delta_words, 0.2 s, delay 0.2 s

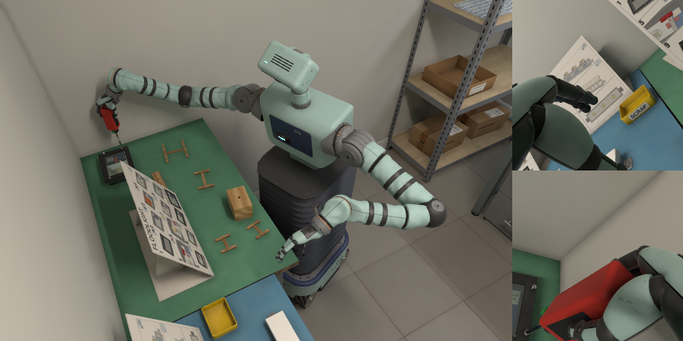R -644 941 1263, 0 100 -1, -99 0 15, 36, tips 13 13 105, 17 62 105, 3 63 105. L 65 1017 637, -38 89 -24, 74 45 50, 81, tips 13 10 103, 18 -89 104, 3 -89 105. Base. Camera 1165, -3 71 70, 100 4 0

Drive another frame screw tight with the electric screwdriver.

R right 1 down 3 cw 1 close 15t503528493i500483495m500490496 L right 0 tipaway 0t500500500 B500500500
